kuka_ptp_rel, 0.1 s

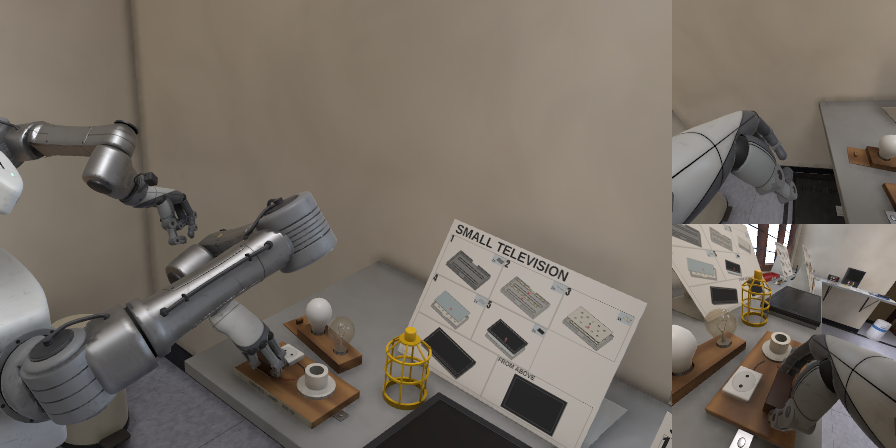R joints 107 32 -106 107 -96 95 7, 530 -98 47, 35 2 -94, 5 -100 0, 50, tips 13 17 134, 26 83 135, 7 83 135, -11 46 60. L joints 70 76 -47 128 -114 81 -74, 544 185 188, 19 -42 -89, -89 -45 3, 5, tips 17 -35 122, 19 -66 124, 7 -47 80, -11 -43 71. Torso joints 643. Camera -245 -1097 1010, 61 64 -46, 74 -67 4

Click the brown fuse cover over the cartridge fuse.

R: PTP_REL {A1 -0.64, A2 -0.30, A3 -0.32, A4 -0.29, A5 -0.58, A6 -0.29, A7 0.20}
R: GRIP(35.1)
L: PTP_REL {A1 -0.02, A2 -0.03, A3 -0.03, A4 -0.11, A5 -0.01, A6 -0.04, A7 -0.08}
L: GRIP(4.3)
